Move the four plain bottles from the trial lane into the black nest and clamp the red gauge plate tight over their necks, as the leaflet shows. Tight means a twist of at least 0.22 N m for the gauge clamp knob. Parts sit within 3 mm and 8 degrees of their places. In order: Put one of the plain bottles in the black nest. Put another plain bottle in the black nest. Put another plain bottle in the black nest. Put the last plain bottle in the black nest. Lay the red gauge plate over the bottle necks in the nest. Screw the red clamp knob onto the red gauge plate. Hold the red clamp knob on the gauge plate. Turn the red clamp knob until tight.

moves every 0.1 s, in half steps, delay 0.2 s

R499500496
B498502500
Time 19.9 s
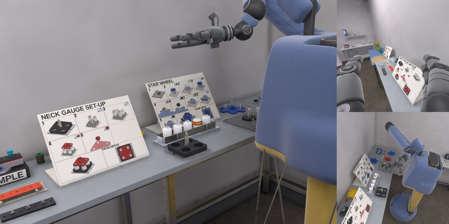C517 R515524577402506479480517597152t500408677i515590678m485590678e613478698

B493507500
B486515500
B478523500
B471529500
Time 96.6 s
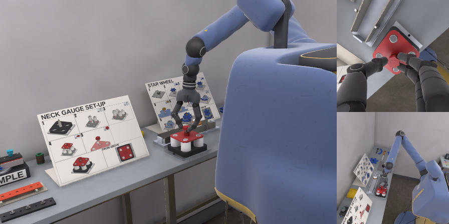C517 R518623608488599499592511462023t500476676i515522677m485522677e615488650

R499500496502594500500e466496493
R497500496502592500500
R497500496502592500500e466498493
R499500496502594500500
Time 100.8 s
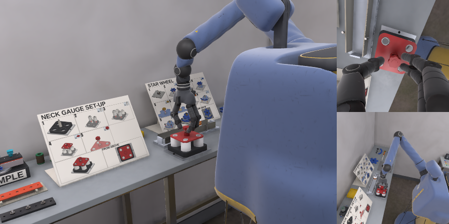C517 R517624608500600500581500442042t500466677i515531678m485531678e604486647

R499498496500404500500
R501496494500404500500e500486492
R501498494498402500500
R501498496498402500500e500486490
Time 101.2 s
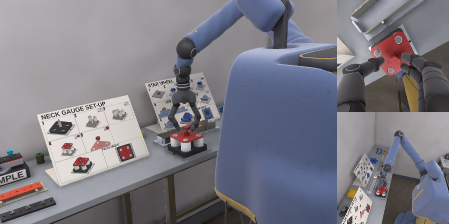C517 R517624607500600500599500511042t500466677i515531678m485531678e603482644

R501498496500402500500
R501496494500404500500
R503498495500404500500e500488492
R504498497500402500500
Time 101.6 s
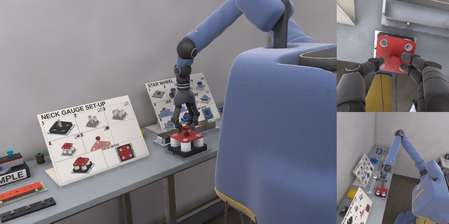C517 R517624607500600500566500575042t500466677i515531678m485531678e602479642

R501496496500402500500e500486490
R502498498500404500500
R502498498500404500500e500488490
R502498498498412500500
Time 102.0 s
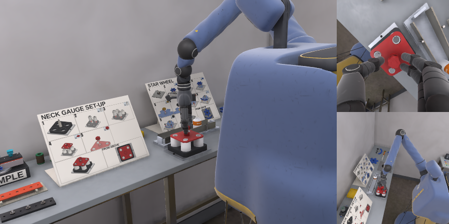C517 R518624607500600500500500600042t500466677i515531678m485531678e602475639

R502496498500446500500
hold
R500498498500498500500
hold
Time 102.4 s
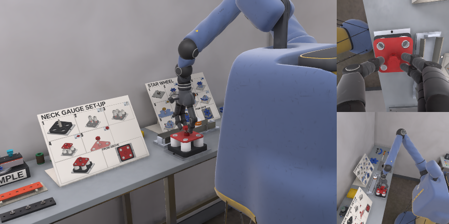C517 R518624607500600500451500587042t500466677i515531678m485531678e602473637

hold
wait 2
R499496496
R501496496
hold
